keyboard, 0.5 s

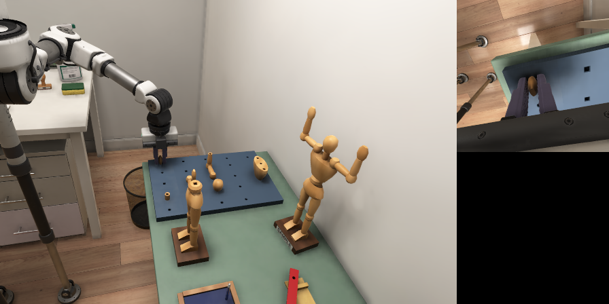R -160 663 841, 0 100 0, 96 0 29, 15. Base. Camera 1457, 7 58 81, 99 -11 0

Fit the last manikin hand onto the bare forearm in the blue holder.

> d2 r21 x15
